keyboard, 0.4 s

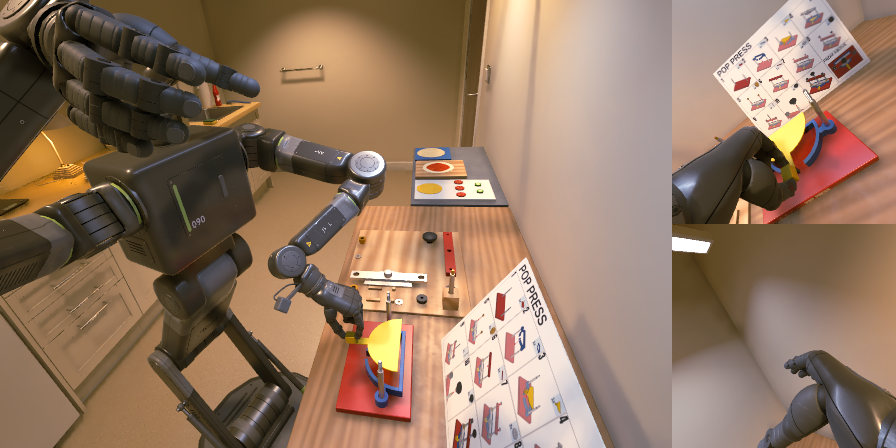R -84 32 260, 91 39 -11, -4 -18 -98, 96, tips 15 -12 123, 21 106 124, 4 106 125, -13 107 122, -28 104 102. L -28 617 562, 11 99 -3, -97 11 21, 8, tips 15 -30 124, 15 -62 126, 6 -45 63, -10 -43 56, -22 -42 51. Base. Camera 716, -5 50 86, 100 10 0

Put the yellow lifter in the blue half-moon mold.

L> f14 x8
